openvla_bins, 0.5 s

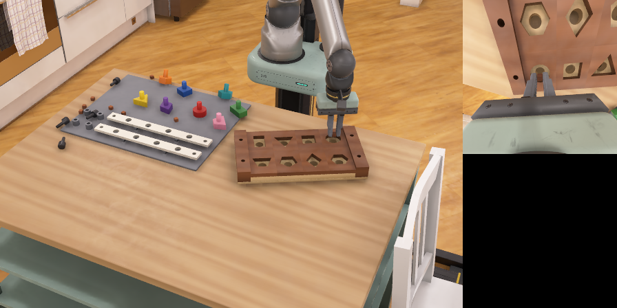R 298 -65 1800, 2 80 60, -100 4 -3, 12. Camera 1098, -1 -80 -60

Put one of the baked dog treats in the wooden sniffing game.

128 141 138 128 128 128 22
